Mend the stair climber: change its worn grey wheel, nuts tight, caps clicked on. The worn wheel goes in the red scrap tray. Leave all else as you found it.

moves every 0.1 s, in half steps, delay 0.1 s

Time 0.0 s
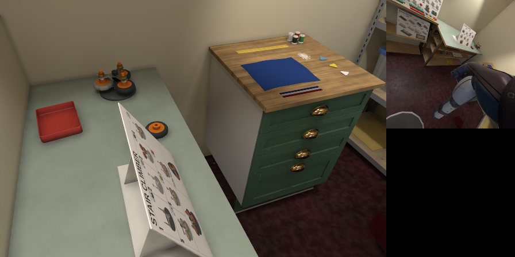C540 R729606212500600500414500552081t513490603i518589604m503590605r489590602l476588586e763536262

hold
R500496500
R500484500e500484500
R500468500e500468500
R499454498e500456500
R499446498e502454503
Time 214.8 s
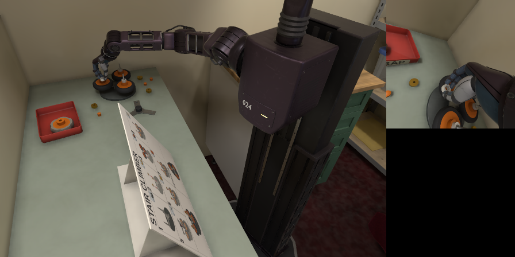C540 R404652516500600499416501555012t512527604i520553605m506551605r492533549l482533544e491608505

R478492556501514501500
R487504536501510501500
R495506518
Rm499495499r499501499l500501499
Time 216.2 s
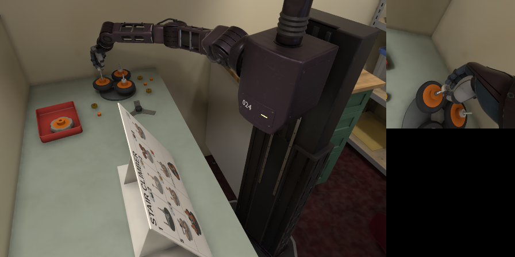C540 R398650530500600500424500565012t512527604i520553605m505551605r491535547l482535543e484602502

R503510497e497494500
R503514497
R503522497
R503526497
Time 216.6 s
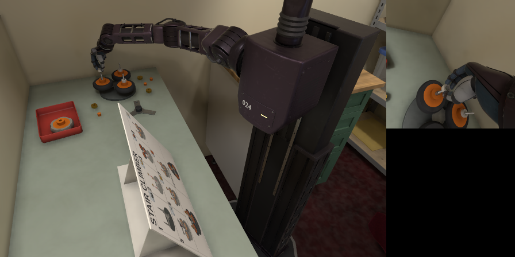C540 R398653530500600500424500565012t512527604i520553605m505551605r491535547l482535543e483601502

R503526497
R503524497
R503518497
R503514497
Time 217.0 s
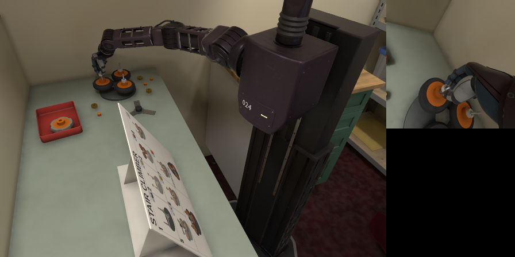C540 R398658530500600500424500565012t512527604i520553605m505551605r491535547l482535543e482603501

R503512497
R503512497
R503514497
R503514497
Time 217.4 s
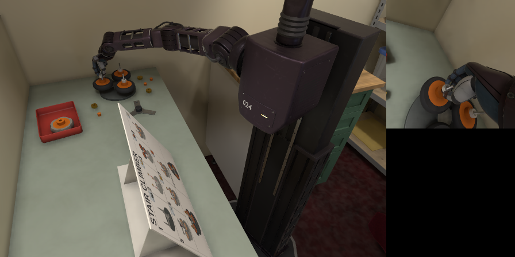C540 R398660530499600500424500565012t512528604i520553605m505551605r491535547l482535543e482604501

hold
hold
hold
R504498499
R504486499
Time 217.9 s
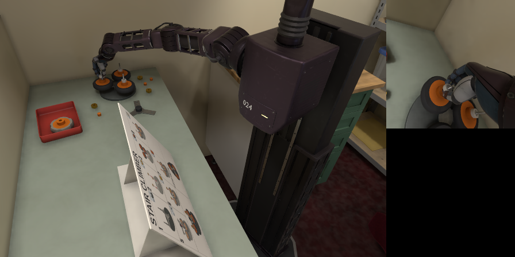C540 R398661530499600500424500565012t512528604i520553605m504551605r491535547l482535543e481604500

R503466497
R503448497
R504448496
R504460496
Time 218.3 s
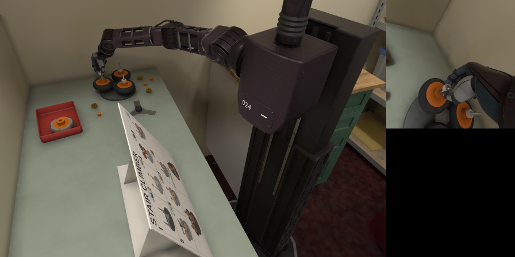C540 R398656530500600499424500565012t512527604i520553605m504551605r491535547l482535543e483602502

R503478497
R502488496
hold
hold
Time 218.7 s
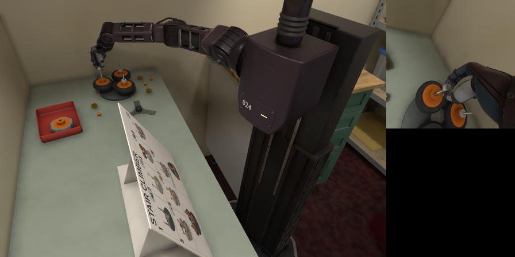C540 R398650530500600500424500565012t512527604i520553605m504551605r491535547l482535543e484601503

hold
R503506497
R502512496
R503514494
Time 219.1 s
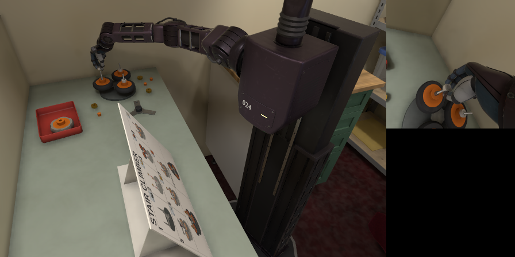C540 R398651530500600500424500565012t512527604i520553605m504551605r491535547l482535543e484601503

R503516497
R503522497e494496497
R503526497
R503526497
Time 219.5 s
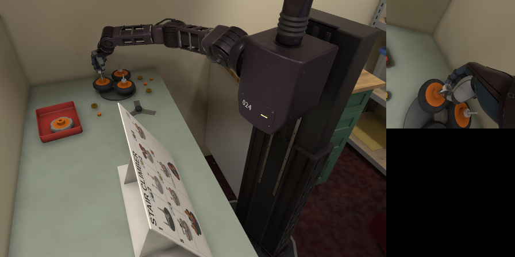C540 R398655530500600500424500565012t512527604i520553605m504551605r491535547l482535543e483601502

R503524497t500510497i498493498m501496498r500501500
R503518497
R503512497
R503510497
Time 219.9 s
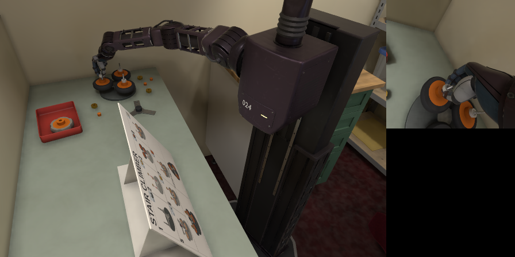C540 R398660530500600500424500565012t512527604i520553605m505551605r491536547l482535543e482602501

R503510497
R503510497
R503508497
hold
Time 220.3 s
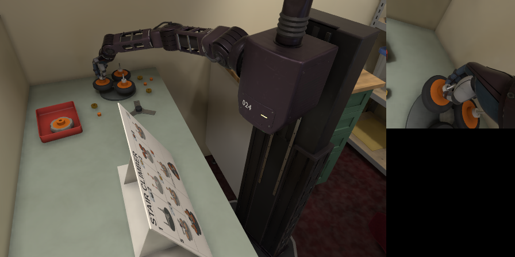C540 R398663530500600499424500565012t512527604i520553605m505551605r491536547l482535543e482603501

hold
Rt501508498i499496499m500497499
Rt500503500i500499500m500499500
Rt500499500i500501500m500501500
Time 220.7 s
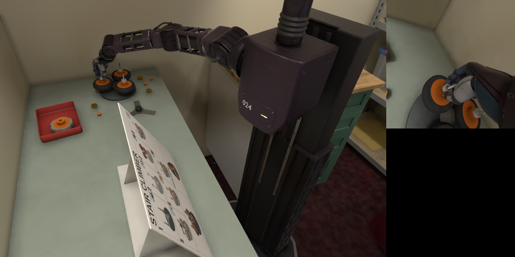C540 R398663530500600500424500565013t512526604i519553605m505551605r491536547l482535543e481604500

hold
R504494496t500498500i500502500m500503500
R504486496t500496500i500504500m500505500
R503472497t501491500i500509500m500512500r500499504l500499503
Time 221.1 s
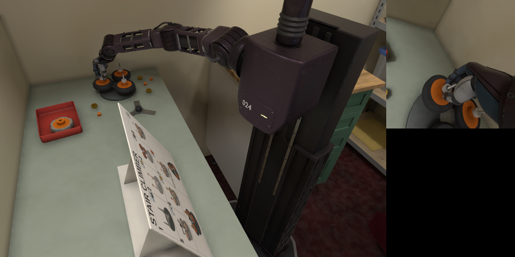C540 R399663530500600500424500565017t511524605i520555605m505553605r491536547l482535543e482603501

R503456497i500507500m500509500r500499503
R504436496500498500500t501495500r500499506l501498505
R512428489500492500500r500500503l500500503
R541450465500478497500r500500503l500500502
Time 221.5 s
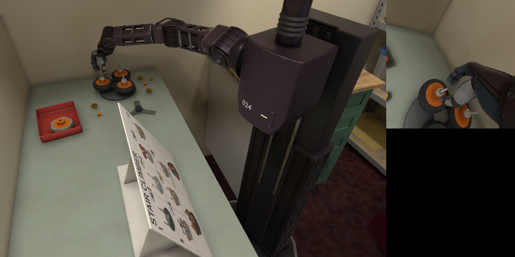C540 R399653529500600499423500564034t512516605i520562605m505563605r492534552l482533547e483601503

R573484443501468499500l500500501
R595518434500468500500r500500502l500500501
R598540432500472500500e601558521
R591556430499478499500l500500501e592548511
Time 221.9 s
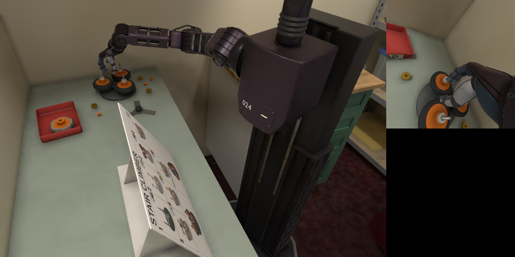C540 R413651519500600500412500548034t512516605i520563605m505563605r492535554l482534549e499610508

R586564428499482499500r500499501e586542505
R588570427499484499500e585542498
R585568430499484499500e580538492
R578564437499486499500l501499501e570542484
